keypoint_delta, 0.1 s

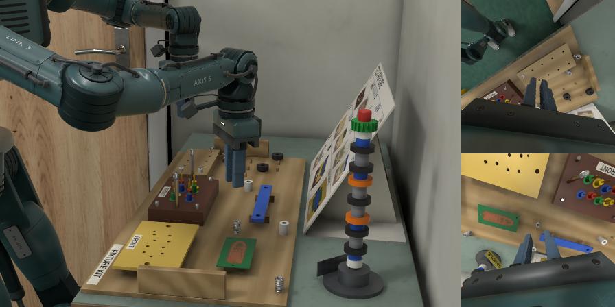R 10 436 1185, -1 100 0, -36 0 93, 24. L -103 401 1533, 1 100 0, 80 -1 59, 10. Base. Camera 557, 0 31 95, 100 -1 0

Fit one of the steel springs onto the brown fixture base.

R504526502500500502500500502 L500500500504500502497500497 B500500500
